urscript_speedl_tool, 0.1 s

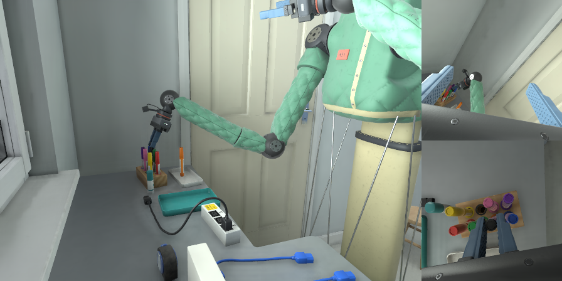R -256 338 1178, -38 90 -22, -50 0 87, 16. L 182 -156 893, -80 7 59, 53 -36 77, 110. Camera 503, 0 26 96, 100 0 0

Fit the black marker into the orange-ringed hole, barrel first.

speedl(in_tool([-0.012, 0.003, 0.020, 0.00, 0.00, 0.00]), a=5) # right
rq_move(234) # right
speedl(in_tool([0.000, 0.000, 0.000, 0.00, 0.00, 0.00]), a=5) # left
rq_move(0) # left
